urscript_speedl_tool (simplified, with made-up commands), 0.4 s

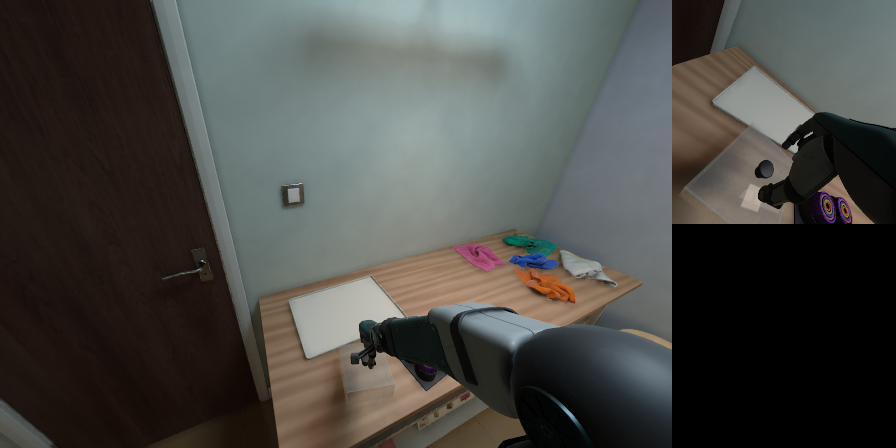R 90 625 425, 0 100 0, -18 0 98, 41, tips 15 8 125, 15 85 126, 6 43 74. Base. Camera 1530, 0 44 90, 100 0 0

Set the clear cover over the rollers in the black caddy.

speedl(in_tool([0.002, 0.000, 0.013, 0.00, 0.00, 0.00]), a=5)
rq_move(174)
set_thumb([0.000, 0.027, 0.000])
set_index([0.000, -0.025, 0.000])
set_middle([0.000, 0.000, 0.000])
set_base([0.000, 0.000, 0.000])
